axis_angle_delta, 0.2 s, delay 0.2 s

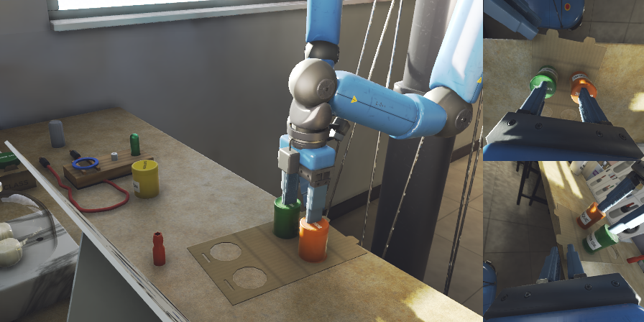R 345 77 14, 49 74 -46, 74 -7 67, 18. L 452 150 79, 1 0 -100, 9 100 0, 61. Base. Camera 961 672 499, -53 -74 -42, -82 58 2

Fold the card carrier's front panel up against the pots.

right position: 0.9 -0.1 -0.2; rotation: 0.00 -1.00 0.01 3.2
left position: 0.0 0.0 -0.8; rotation: -0.39 0.92 0.00 0.4; gripper: 6.1
base: 0.0 0.0 0.0
